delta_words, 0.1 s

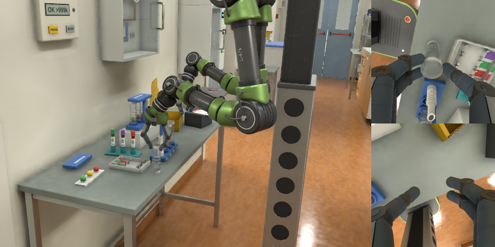R 12 452 1752, 1 99 13, 60 -11 79, 39, tips 0 -28 145, 12 27 146, -12 27 146. L -97 484 1328, 0 100 0, -99 0 13, 23, tips 0 20 145, 12 -20 147, -12 -20 147. Base. Camera 593, 1 28 96, 100 -3 0

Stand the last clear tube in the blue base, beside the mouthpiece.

R right 0 close 1t500501500i500500500m500500500 L right 7 up 16 away 13 close 16t500491498i500507498m500506498 B500500500
